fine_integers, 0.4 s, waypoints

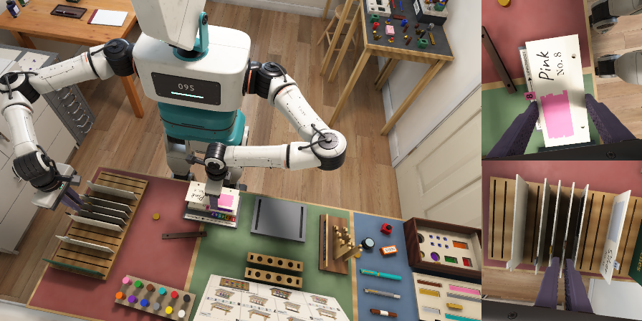R 458 -319 127, -1 1 -100, 100 -6 -1, 10. L 326 125 98, 1 -1 -100, -100 2 -1, 79. Base. Camera 743 226 1032, -53 -4 -85, -16 99 5
45766,-31885,12674,-22743,-21446,79,1025,32577,12450,9799,-21955,22435,-166,7876,0,0,0

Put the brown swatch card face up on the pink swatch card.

45835,-32213,12450,-22724,-21526,119,1025,32447,12779,9299,-21982,22386,-111,6877,-1,3,2
